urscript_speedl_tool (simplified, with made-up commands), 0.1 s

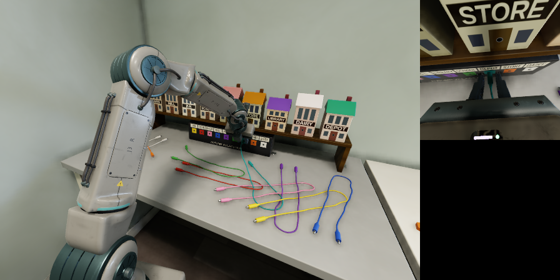R 152 362 763, 28 77 57, 90 0 -44, 24. Base. Camera 430, 0 43 90, 100 -1 0

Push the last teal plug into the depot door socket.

speedl(in_tool([-0.002, 0.002, -0.038, 0.05, 0.04, -0.07]), a=5)
rq_move(199)
set_base([0.000, 0.000, 0.00])
